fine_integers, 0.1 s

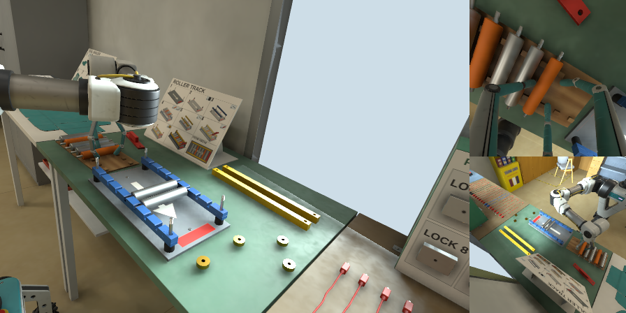R 447 60 26, 0 0 -100, 22 -98 0, 60, tips 0 -36 199, 32 18 200, -32 18 199. Base. Camera 210 -890 453, 62 68 -38, 77 -62 16
44670,6047,2557,-31213,-3463,-13,6008,0,-3617,19933,3171,1835,19965,-3170,1810,19930,0,0,0

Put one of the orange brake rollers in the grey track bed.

44678,6090,2470,-31212,-3462,-27,6001,0,-3645,19937,3038,1740,19967,-3150,1815,19934,12,-11,0
